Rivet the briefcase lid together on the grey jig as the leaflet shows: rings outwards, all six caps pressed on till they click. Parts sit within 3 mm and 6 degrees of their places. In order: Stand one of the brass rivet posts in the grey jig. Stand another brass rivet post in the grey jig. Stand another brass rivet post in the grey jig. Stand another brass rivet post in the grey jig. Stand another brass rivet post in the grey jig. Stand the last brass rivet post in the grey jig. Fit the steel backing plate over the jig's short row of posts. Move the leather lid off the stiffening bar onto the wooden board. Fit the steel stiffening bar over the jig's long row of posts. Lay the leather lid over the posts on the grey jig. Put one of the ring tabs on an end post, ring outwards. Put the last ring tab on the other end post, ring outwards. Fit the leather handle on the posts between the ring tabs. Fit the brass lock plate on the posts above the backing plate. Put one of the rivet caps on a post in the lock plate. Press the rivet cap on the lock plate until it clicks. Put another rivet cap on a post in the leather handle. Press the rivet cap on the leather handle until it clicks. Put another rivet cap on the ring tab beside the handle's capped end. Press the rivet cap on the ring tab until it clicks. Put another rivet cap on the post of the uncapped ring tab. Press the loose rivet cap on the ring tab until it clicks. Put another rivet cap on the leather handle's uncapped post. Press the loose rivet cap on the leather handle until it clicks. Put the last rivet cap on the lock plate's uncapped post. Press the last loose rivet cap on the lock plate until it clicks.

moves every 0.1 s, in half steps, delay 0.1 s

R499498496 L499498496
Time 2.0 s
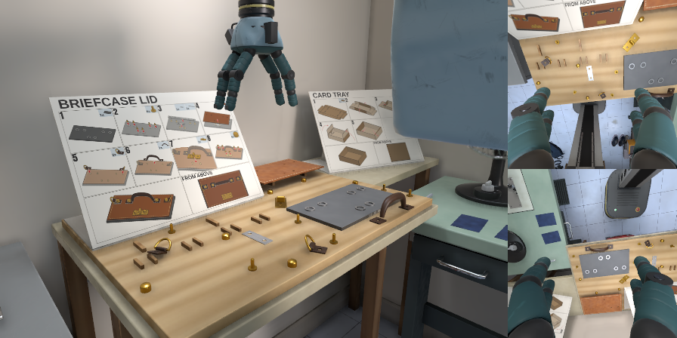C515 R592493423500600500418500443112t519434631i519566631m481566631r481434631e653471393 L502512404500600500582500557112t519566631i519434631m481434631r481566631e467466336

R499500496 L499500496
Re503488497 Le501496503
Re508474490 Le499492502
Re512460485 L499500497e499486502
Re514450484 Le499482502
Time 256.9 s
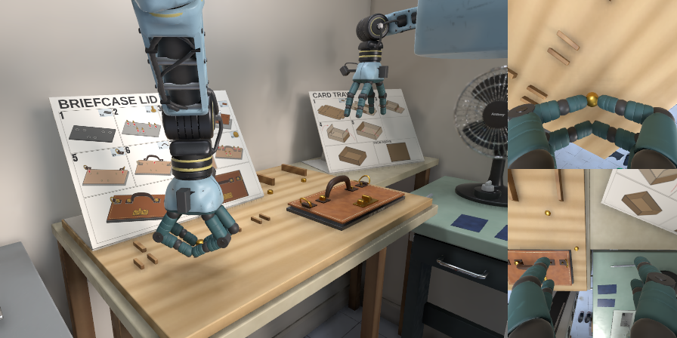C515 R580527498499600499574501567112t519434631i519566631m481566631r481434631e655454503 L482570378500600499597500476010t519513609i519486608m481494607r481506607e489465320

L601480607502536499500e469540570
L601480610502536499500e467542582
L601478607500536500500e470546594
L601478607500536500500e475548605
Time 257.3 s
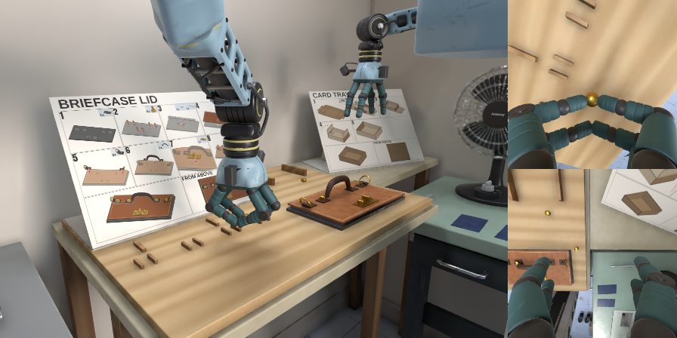C515 R580527498499600499574501567112t519434631i519566631m481566631r481434631e655454503 L497567395500600500591500458010t519513609i519486608m481494607r481506607e485471329

L601478607502536499500e482548615
L601482607502536499500
L599488604502536499500
L593500599502534499500
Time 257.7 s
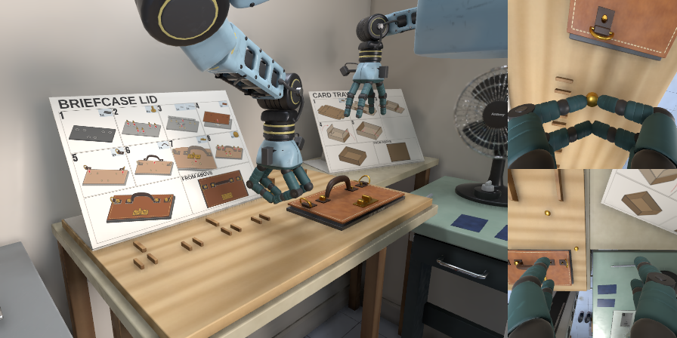C515 R580527498499600499574501567112t519434631i519566631m481566631r481434631e655454503 L516563416500600500578500437010t519513609i519486608m481494607r481506607e481481354

L575520580502530499500
L554536557502524499500
L534538532
L519528516
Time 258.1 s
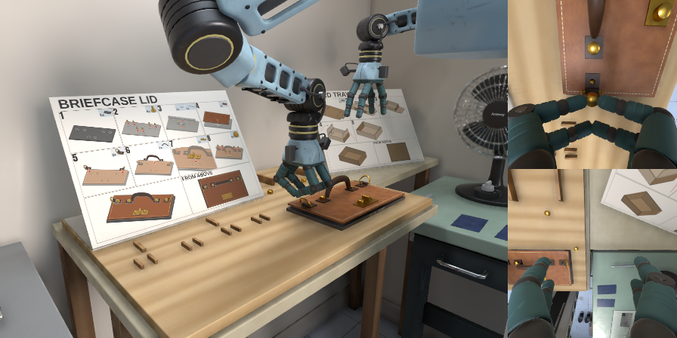C515 R580527498499600499574501567112t519434631i519566631m481566631r481434631e655454503 L527567428500600500568499427010t519513609i519486608m481494607r481506607e484486367

L508514504
L503506501
hold
hold
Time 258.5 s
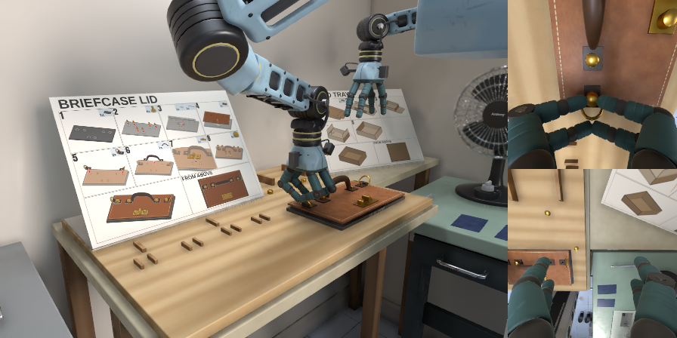C515 R580527498499600499574501567112t519434631i519566631m481566631r481434631e655454503 L528570429501600500567500426010t519513609i519486608m481494607r481506607e486489371

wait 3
L499500496
L497500495
hold
hold
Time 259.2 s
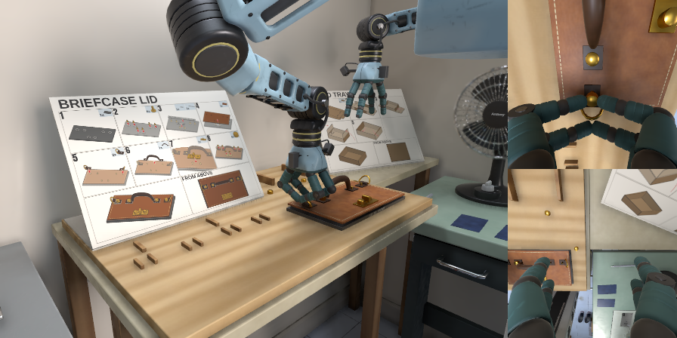C515 R580527498499600499574502567112t519434631i519566631m481566631r481434631e655454503 L528570429501600500567500426010t519513609i519486608m481494607r481506607e486489370

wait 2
L502500499
L502502499
L502504499
L502508499
L502508499
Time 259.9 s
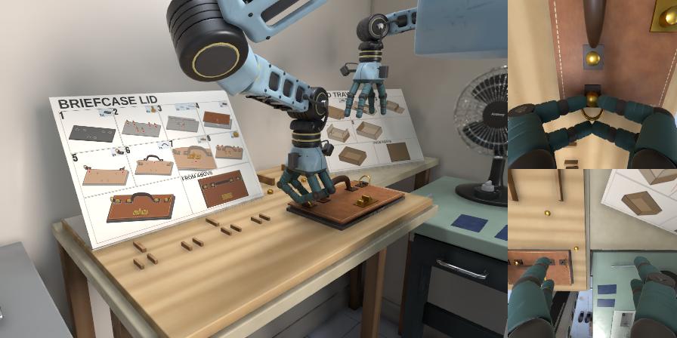C515 R580527498499600499574501567112t519434631i519566631m481566631r481434631e655454503 L528571429501600500567500426010t519513609i519486608m481494607r481506607e486489370

L501510497
L501508497
L501508497
hold
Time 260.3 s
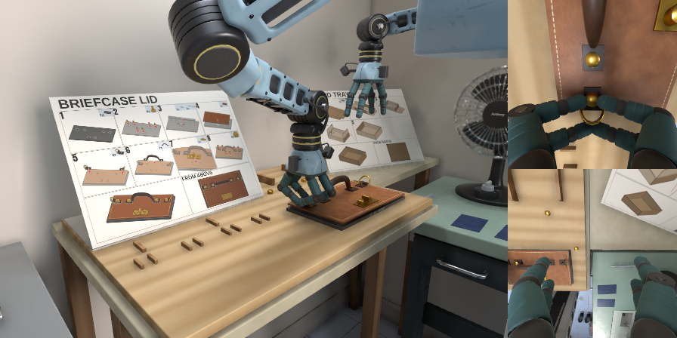C515 R580527498499600499574501567112t519434631i519566631m481566631r481434631e655454503 L528572429501600500567500426010t519513609i519486608m481494607r481506607e486490371

hold
hold
Li500504498m500503499
L501496497t500499500i500501500m500501500r500499500
L499492498t500501500i500499500m500499500r500501500
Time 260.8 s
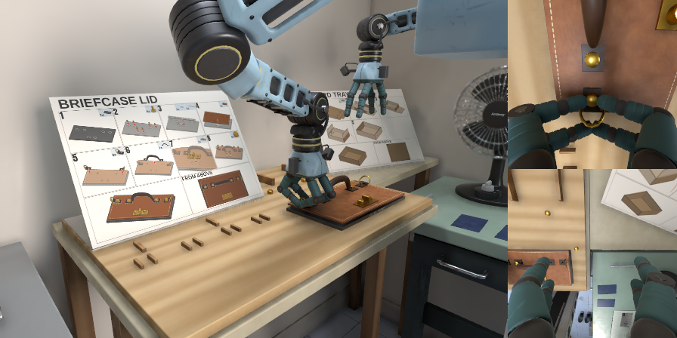C515 R580527498499600499574501567112t519434631i519566631m481566631r481434631e655454503 L528573429501600500567500426011t519513609i519486609m481494608r481506608e487490371

L499486498t500503500i500497500m500497500r500503500
Lt500504499i500496499m500496499r500504499
Lt500503500r500503500
L501498497t500501500i500500499m500494500r500506500
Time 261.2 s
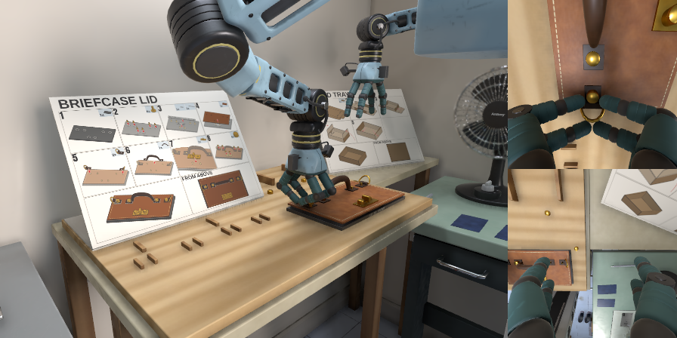C515 R580527498499600499574501567112t519434631i519566631m481566631r481434631e655454503 L528571429501600500567500426017t519516608i519483609m481491607r481509607e486489370

Li500501500m500494501r500506501
Lr500505501
Lt500496500i500504501m500504501r500496501
Li500504501m500504501r500496501
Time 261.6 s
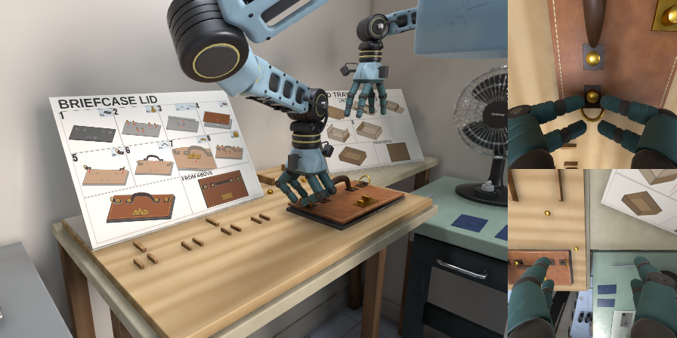C515 R580527498499600499574501567112t519434631i519566631m481566631r481434631e655454503 L528571429501600500567500426016t519516609i519484608m481486608r481514608e486489370

L502498499t500495501i500504501r500496501
Lt500495500i500505500m500505500r500495500
Lt500495500i500505500m500505500r500495500
L501500497t500495500i500505500m500505500r500495500
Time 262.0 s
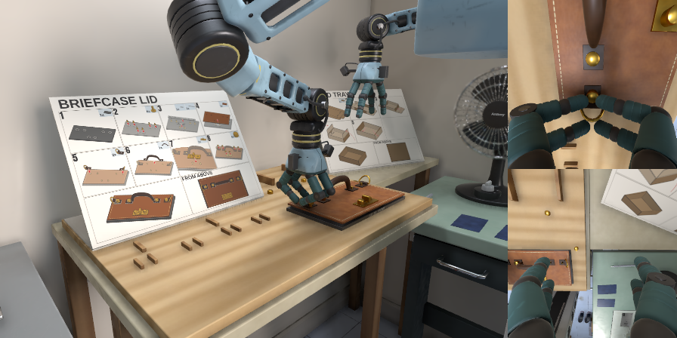C515 R580527498499600499574501567112t519434631i519566631m481566631r481434631e655454503 L528571429501600500567500426006t519510609i519489609m481491609r481509609e486489370

L501502497t500499500i500501500r500498500
L501508497t500499498i500503497m500501498r500499498
L501512497t500497497i500506495m500503496r500496496
L501514497t500496497i500507495m500505495r500495495
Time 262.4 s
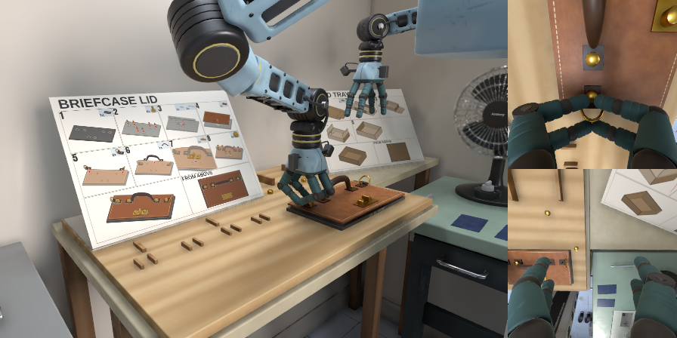C515 R580527498499600499574501567112t519434631i519566631m481566631r481434631e655454503 L528571429501600501567500426004t519510608i519489609m481493608r481507608e486489370

L501516497
L498518497m500504497
L498518497i500507497
hold
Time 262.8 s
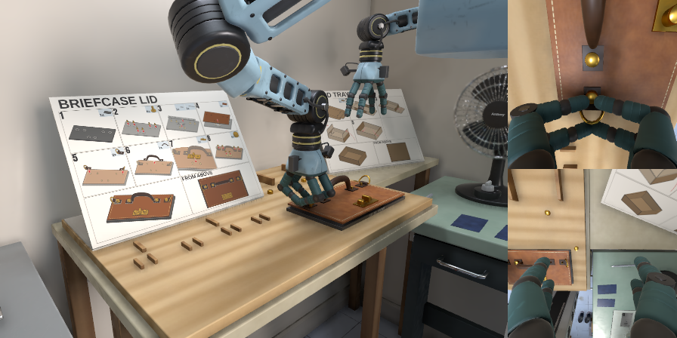C515 R580527498499600499574501567112t519434631i519566631m481566631r481434631e655454503 L528572429501600501567500426005t519510607i519489607m481494607r481506607e486489370

L499516498
hold
hold
R498506497500490500500t500512500i500487500m500488500r500512500 L498508497t500498500i500504499m500502499r500498499
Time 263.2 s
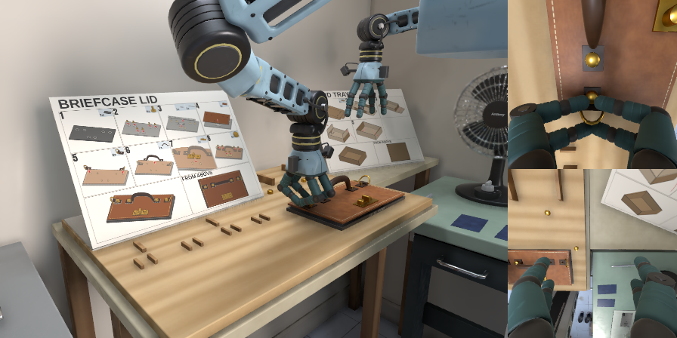C515 R580527498499600499574501567112t519434631i519566631m481566631r481434631e655454503 L528572429501600502567500426005t519510607i519489607m481494607r481506607e486489370

R497516495500476500500 L498500497t500500501i500500501m500499500r500500501
R497534492500460500500t500511500i500488500m500489500 L499496498t500502500i500498500m500498500r500502500
R496546488500446500500t500511499i500489499m500490499r500510499 L501494497t500505500i500495500m500496500r500504500
R496556483501438502500t500512498i500488497m500489500r500510500 L501490497t500508500i500493500m500491500r500510500
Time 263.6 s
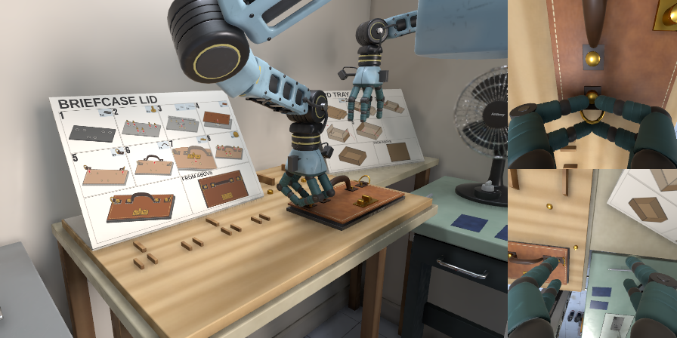C515 R580531498499600499562502578090t519446631i519553631m481554631r481445632e654455503 L528572429501600501567500426007t519511607i519488608m481492608r481507608e486489370

R495560482501436502500t500512493i500488492m500489496r500511498 L501488497t500506501i500495501m500491501r500510501
R496562483501436502500t500515485i500484485m500488489r500511491 L501486497
R494562485501436502500t500515484i500485484m500485484r500513486e466514507 L500482500500498500500t500501501i500499501m500496501
R494562485501436502500t500512486i500487486m500485484r500515483 L495474506500488500500
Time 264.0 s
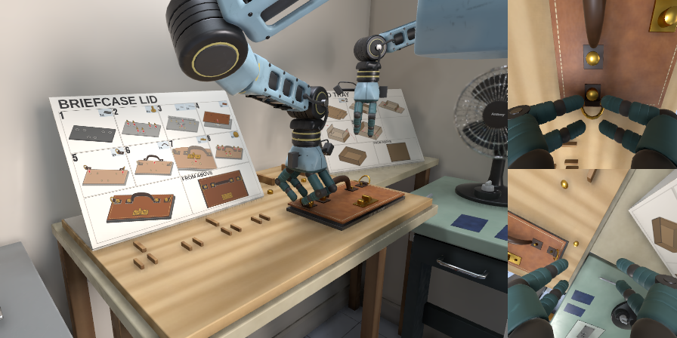C515 R579541495499600499528501596056t519464621i519536622m481540626r481458627e651458504 L528570429501600500567500426019t519517608i519483608m481484608r481517609e486489370

R494562485503436501500t500509491i500491490m500488487r500513486 L486466515500474500500r500501500
R496564483501436502500t500508495i500492494m500491491r500510490 L472460529498454501500
R494562485501436502500t500509498i500492497m500492495r500509494 L462456543498440501500
R494562485501436502500t500504500i500497499m500491498r500508497 L460460547498430501500
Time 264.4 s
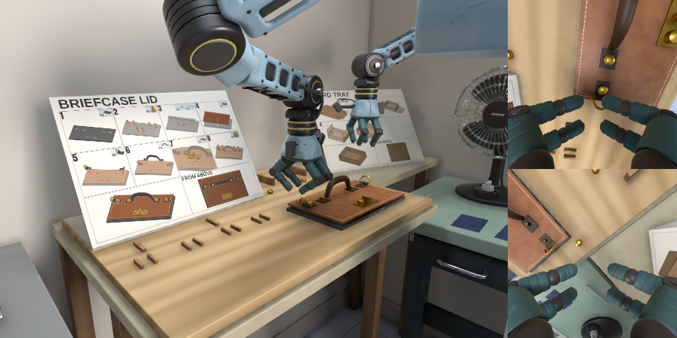C515 R578552493500600499490501599031t519477609i519524610m481526611r481473612e645461505 L525564432500600500579500439019t519518609i519482609m481483609r481518609e485487370

R494562485503436501500t500504500i500495499m500497499r500508498 L465466544500430500500
R496562483503436501500m500496500r500505499 L471476532501438502500
R495562482501438502500t500503498i500496498m500497498r500503498 L479482522501452502500
R495560482500448500500t500501500i500499500m500499500r500501500 L488490511501472502500
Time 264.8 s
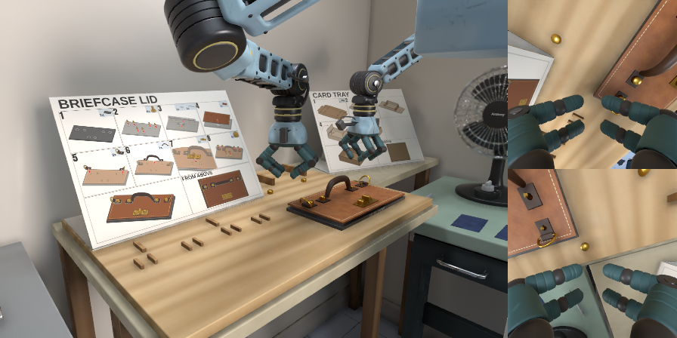C515 R576564490500600500453500588021t519482609i519519609m481520609r481481609e639466505 L518559440500600500597500475019t519518609i519482609m481482609r481518609e485486373

R493556483500460500500i500499500m500499500
R494542485501476502500i500500501
R498528490501488502500
R500514493 L503500498500500500500
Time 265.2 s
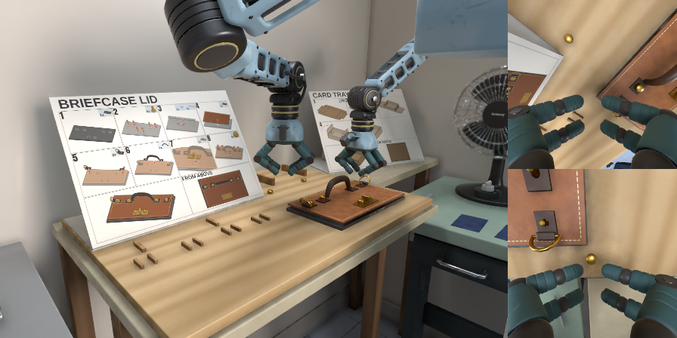C515 R575573488500600500434500575019t519482609i519518609m481518609r481482609e633470505 L517558441500600500599500483019t519518609i519482609m481482609r481518609e485486373

hold
hold
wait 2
R502510499
R502518499
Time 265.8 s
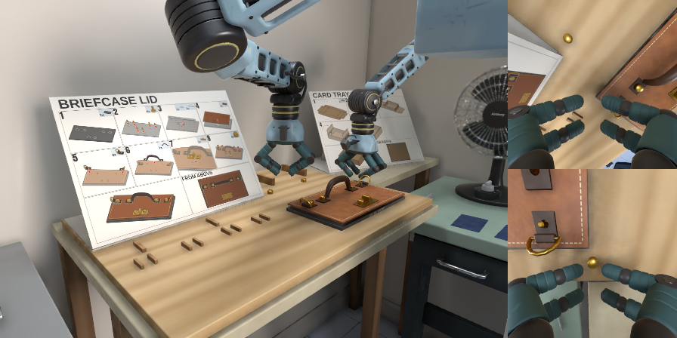C515 R575574487500600500433500574020t519482609i519518609m481518609r481482609e633471505 L518558441500600500599500483019t519518609i519482609m481482609r481518609e485486374

R502522499
R500518500
R500514500
R502510499
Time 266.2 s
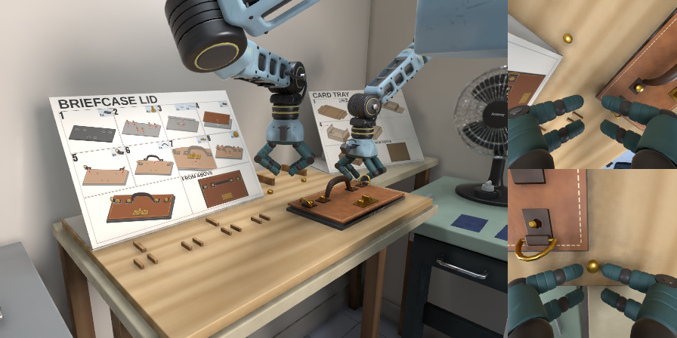C515 R575577488500600500433500574020t519482609i519518609m481518609r481482609e631473504 L518558441500600500599500483019t519518609i519482609m481482609r481518609e485486374

Re490500500
hold
Rt500499500
hold
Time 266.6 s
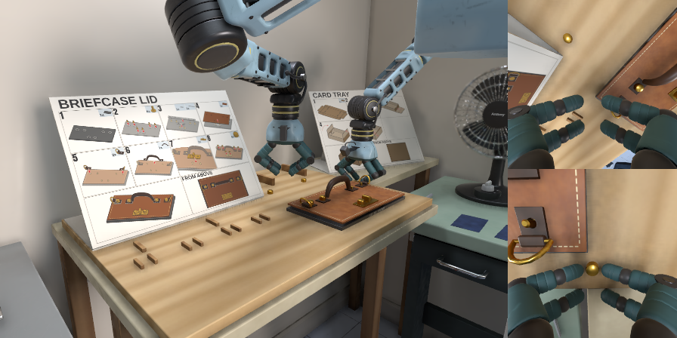C515 R575579488500600500433500574019t519483609i519518609m481518609r481482609e630473504 L518558441500600500599500483019t519518609i519482609m481482609r481518609e485486374

hold
Rt500505500i500495500m500495500r500505500
hold
Rt500505500i500495500m500495500r500505500
Rt500505500i500495500m500495500r500505500
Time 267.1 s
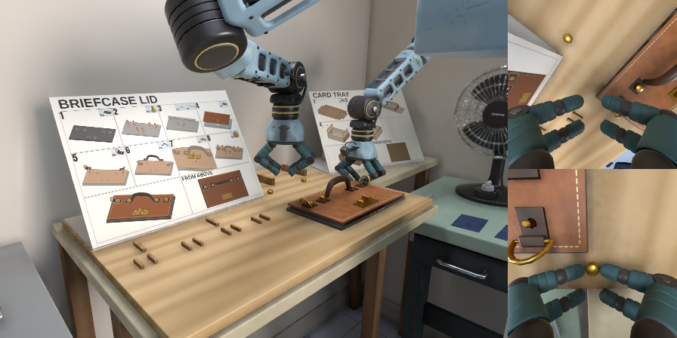C515 R575579488500600500433500574014t519485609i519515609m481515609r481485609e630473504 L518558441500600500599500483019t519518609i519482609m481482609r481518609e485486374

Rt500499500i500501500m500495500r500505500
Rt500499500i500501500m500495500r500505500
Rm500495500r500505500
Rm500495500r500505500
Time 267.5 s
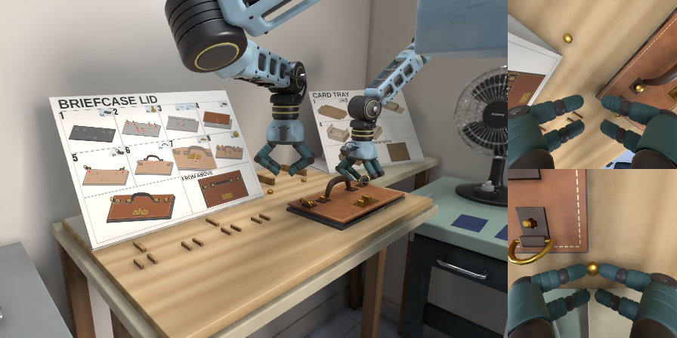C515 R575579488500600500433500574012t519486609i519515609m481509609r481491609e630473504 L518558441500600500599500483019t519518609i519482609m481482609r481518609e485486374

Rt500501500i500499500m500500499r500500499
Rt500502499i500497498m500499498r500501498
Rt500504497i500494496m500497496r500503496
Rt500503498i500494497
Rt500503498m500496498r500504498
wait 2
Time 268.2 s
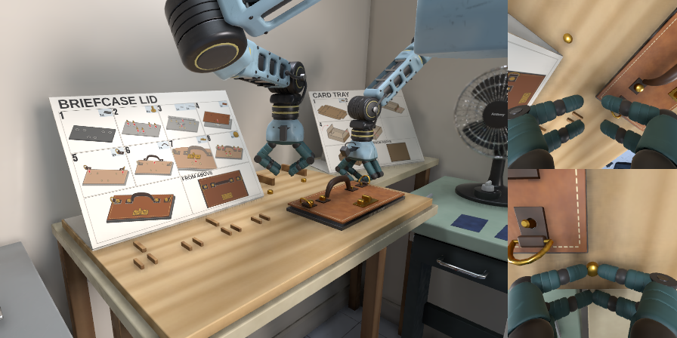C515 R575579488500600500433500574010t519487608i519513608m481506607r481494607e630473504 L518558441500600500599500483019t519518609i519482609m481482609r481518609e485486374

R502496499
R501490497
R501486497
R500478493
R500464486
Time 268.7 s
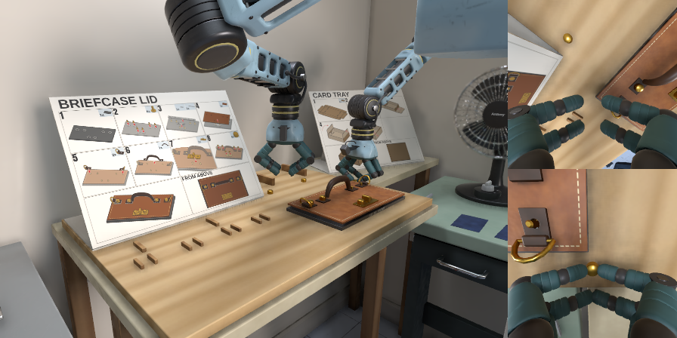C515 R575577488500600500433500574010t519487608i519513609m481506608r481494608e631472504 L518558441500600500599500483019t519518609i519482609m481482609r481518609e485486374

R498448470
R497436443
R495438419
R495470419
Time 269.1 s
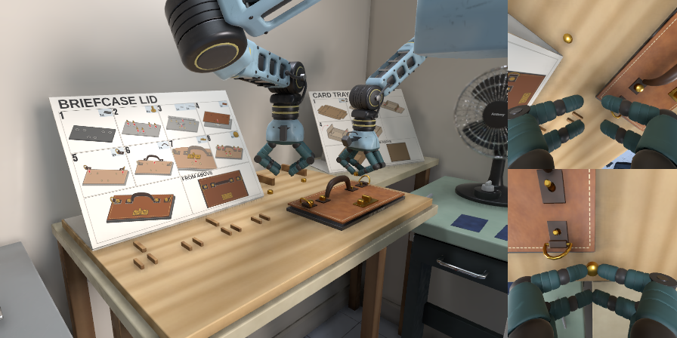C515 R575570483499600500433500574010t519487608i519513609m481506608r481494608e633469505 L518558441500600500599500483019t519518609i519482609m481482609r481518609e485486374

R495508433
R496528456
R499526474
R501516487
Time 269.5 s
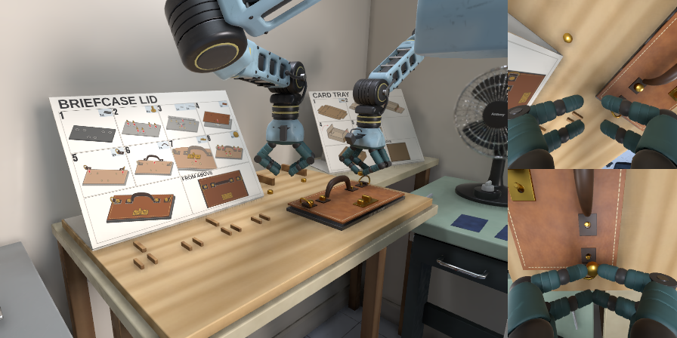C515 R574569471500600500433500574010t519487608i519513609m481506608r481494608e627472504 L517558441500600500599500483019t519518609i519482609m481482609r481518609e485486374

hold
hold
hold
hold
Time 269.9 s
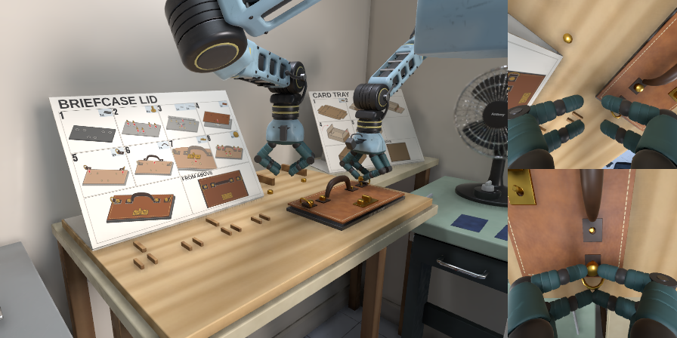C515 R574570470500600500433500574010t519487608i519513609m481506608r481494608e627472504 L517558441500600500599500483019t519518609i519482609m481482609r481518609e485486374

hold
R500500500
R500502500
R502506499
R502510499
R502510499
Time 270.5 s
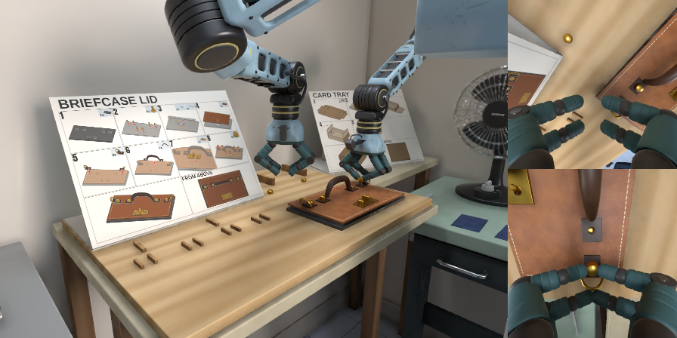C515 R574571470500600500433500574010t519487608i519513609m481506608r481494608e627473504 L518558441500600500599500483019t519518609i519482609m481482609r481518609e485486374

R501510497
R501508497
R501506497
hold
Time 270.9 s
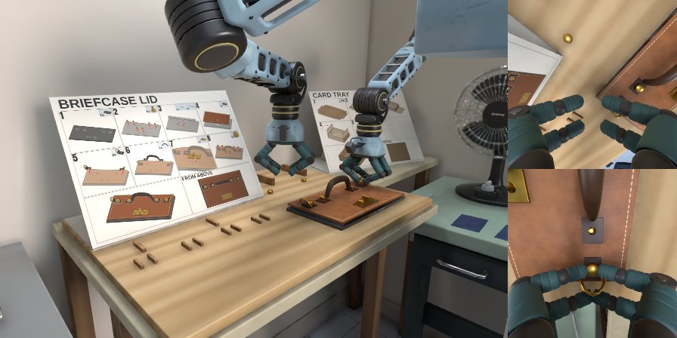C515 R574573470500600500433500574010t519487608i519513609m481506608r481494608e626474504 L518558441500600500599500483019t519518609i519482609m481482609r481518609e485486374

hold
hold
Rt500502500i500496498m500498499r500502499
R502496499t500501500i500499500m500499500r500501500
R502490499t500499500i500501500m500501500r500499500
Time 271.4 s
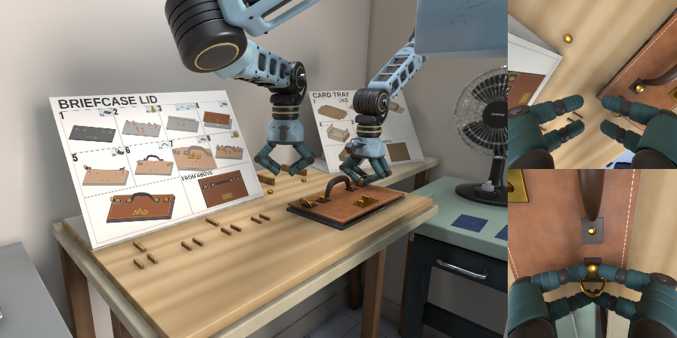C515 R574573470500600500433500574010t519487609i519513609m481506608r481494608e626474504 L518558441500600500599500483019t519518609i519482609m481482609r481518609e485486374

R503486501t500497499i500503500m500503500r500497500
Rt500496499i500504499m500504499r500496499
hold
Rt500500501i500500499m500506500r500493500
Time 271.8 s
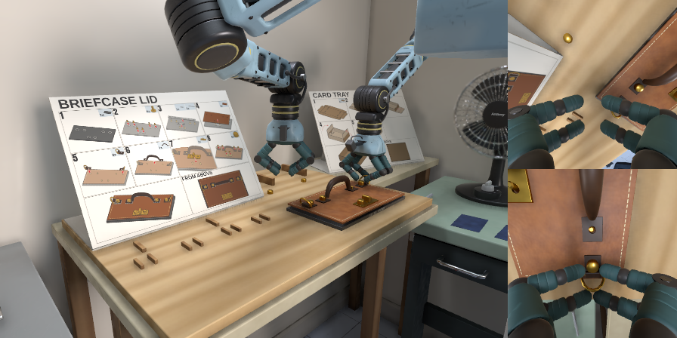C515 R574571470500600500433500574018t519483608i519517609m481510608r481490608e627473504 L518558441500600500599500483019t519518609i519482609m481482609r481518609e485486374

Ri500499500m500506501r500494501
hold
R501498497t500505500i500496501m500496501r500504501
Rt500505500i500496501m500496501r500504501
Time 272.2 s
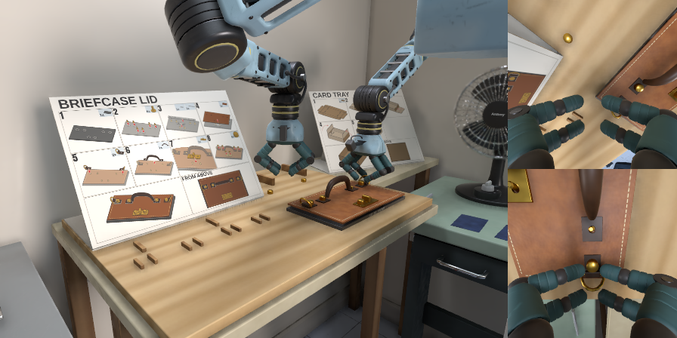C515 R574571470500600500433500574014t519485609i519516609m481514609r481486608e627473504 L517558441500600500599500483019t519518609i519482609m481482609r481518609e485486374

R501496497t500505500i500496501m500496501r500504501
R502498499t500505500i500495500m500495500r500505500
R502500499t500505500i500495500m500495500r500505500
R502502499t500505500i500495500m500495500r500505500
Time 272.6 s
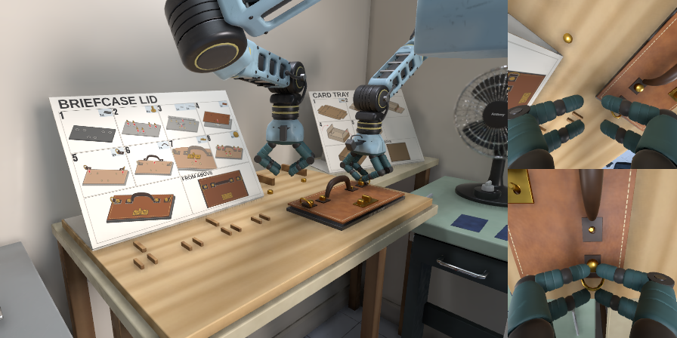C515 R574571470500600500433500574003t519491609i519511609m481508609r481492609e627473504 L518558441500600500599500483019t519518609i519482609m481482609r481518609e485486374

Rt500501500i500499500m500499500r500501500
R500508500t500502498i500497497m500498498r500502498
R500512500t500502497i500495496m500497497r500503497
R500514500
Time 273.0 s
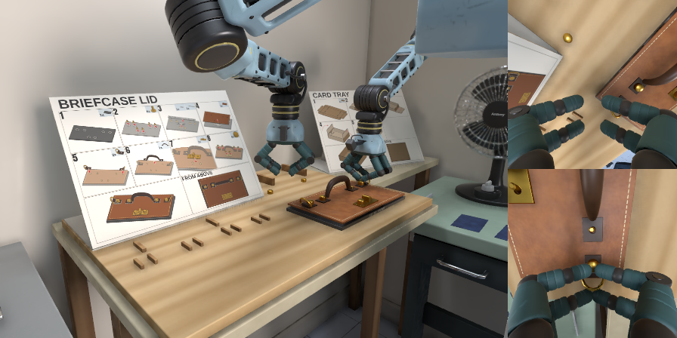C515 R574571470499600500433500574002t519492608i519510608m481507609r481493609e627473504 L518558441500600500599500483019t519518609i519482609m481482609r481518609e485486374

R502516499t500502499i500496498
R502518499r500502498
R503518501
hold
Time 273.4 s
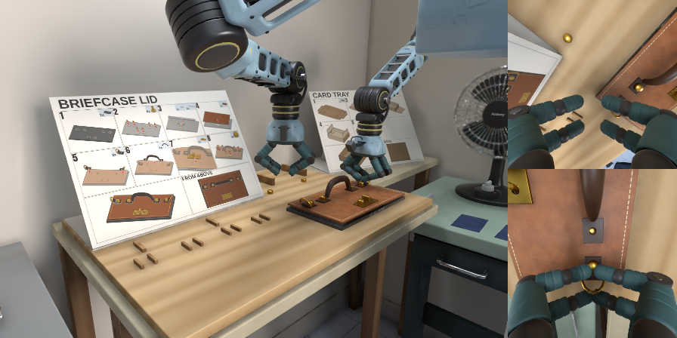C515 R574572470499600499433500574002t519492607i519510607m481506608r481494608e627474504 L518558441500600500599500483019t519518609i519482609m481482609r481518609e485486374

R501516502
R501516502
hold
hold
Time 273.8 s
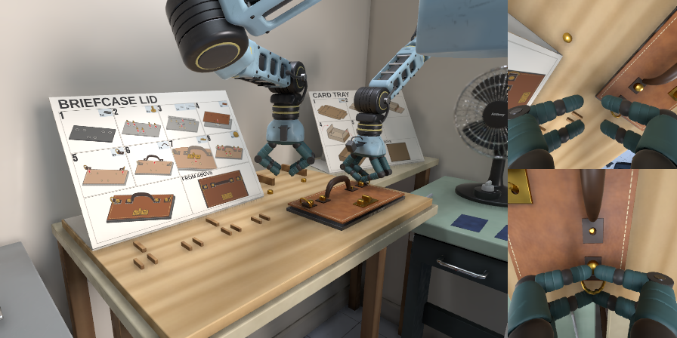C515 R574572470498600499433500574002t519492606i519510606m481506608r481494608e627474504 L518558441500600500599500483019t519518609i519482609m481482609r481518609e485486374

R503508501t500501500i500498500m500499499r500501499 L498488501
R503500501t500500501i500500501m500500501r500500501 L499476498
R503496501t500498500i500502500m500502500r500498500 L499452498
R503492501t500496500i500505500m500504500r500496500 L499434498
R502490499t500491501i500508501m500510500r500490500 L501432497
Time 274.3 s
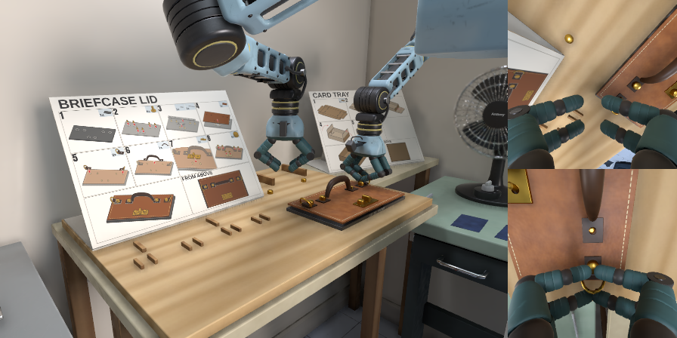C515 R574572470499600499433500574003t519491606i519510606m481508609r481492609e627473504 L517553441500600500599500483019t519518609i519482609m481482609r481518609e484484373

R502488499t500493502i500506502 L502446496
R499484498t500495502m500508500 L501468497
R495478503m500504500r500496500
R482470513500496500500t500499501i500501501
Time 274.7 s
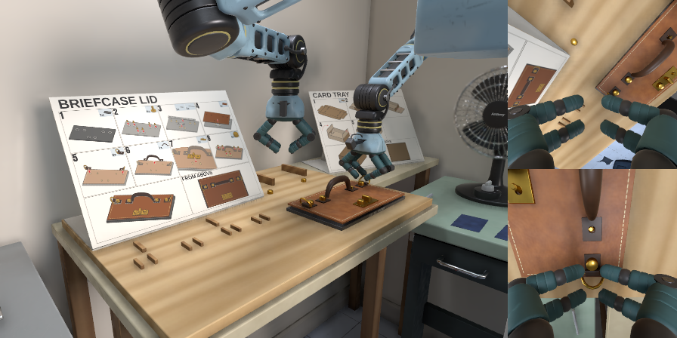C515 R574570470500600500433500574017t519483608i519517608m481516609r481484609e628473504 L517544441500600500599500483019t519518609i519482609m481482609r481518609e483481373

R467468526500492500500i500501501
R440482544500486500500e460482499
R421500558500482500500
R406514568500478500500
